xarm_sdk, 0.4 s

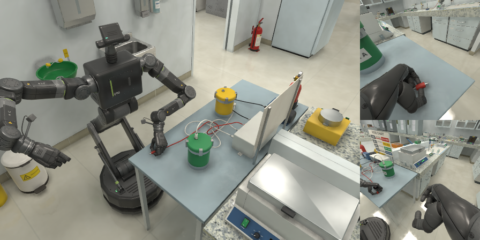R 399 -472 310, -18 49 -85, 94 34 0, 15, tips 18 26 107, 17 68 108, 6 44 75, -10 40 66, -21 39 59. L 383 -25 -3, -6 -42 -91, -99 17 -1, 4, tips 18 -32 107, 18 -58 108, 7 -43 74, -10 -40 66, -21 -39 59. Base. Camera 1262 -587 1126, -58 50 -64, 66 75 0
right.set_servo_cartesian([398.6, -472.4, 310.1, -179.8, -31.8, 109.9])
right.set_gripper_position(134)
right.move_thumb(17.5, 25.9, 106.7)
right.move_index(17.2, 68.5, 108.2)
right.move_middle(6.4, 43.6, 74.8)
right.move_ring(-9.8, 40.1, 66.2)
right.move_little(-21.3, 39.0, 59.4)
left.set_servo_cartesian([382.8, -25.2, -3.4, -179.5, -25.1, -99.8])
left.set_gripper_position(37)
left.move_thumb(17.8, -31.8, 106.5)
left.move_index(18.3, -58.4, 108.4)
left.move_middle(6.6, -43.4, 74.3)
left.move_ring(-9.6, -40.3, 66.2)
left.move_little(-21.1, -38.8, 59.3)
base.move(0.0, 0.0, 0.0)

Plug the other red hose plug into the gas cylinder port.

right.set_servo_cartesian([398.7, -472.1, 310.2, -179.8, -31.8, 109.9])
right.set_gripper_position(136)
right.move_thumb(17.4, 26.1, 106.6)
right.move_index(17.2, 68.4, 108.2)
right.move_middle(6.4, 43.6, 74.7)
right.move_ring(-9.8, 40.1, 66.0)
right.move_little(-20.7, 39.1, 59.1)
left.set_servo_cartesian([382.6, -24.4, -6.0, -179.7, -25.0, -99.7])
left.set_gripper_position(0)
left.move_thumb(19.9, -52.2, 94.3)
left.move_index(22.4, -39.2, 94.6)
left.move_middle(6.7, -43.5, 69.4)
left.move_ring(-9.6, -40.3, 61.5)
left.move_little(-20.1, -39.3, 55.2)
